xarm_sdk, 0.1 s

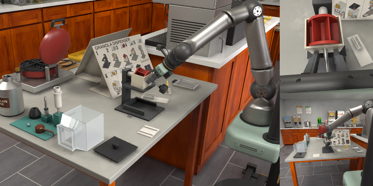R 497 293 175, 66 0 -75, 1 -100 0, 33. Base. Camera -175 1479 709, 48 -78 -41, -84 -54 4
arm.set_servo_cartesian([497.0, 293.0, 175.3, 179.9, -41.5, 0.4])
arm.set_gripper_position(253)
base.move(0.0, 0.0, 0.0)

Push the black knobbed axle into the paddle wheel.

arm.set_servo_cartesian([501.2, 293.4, 176.3, 179.9, -41.5, 0.4])
arm.set_gripper_position(0)
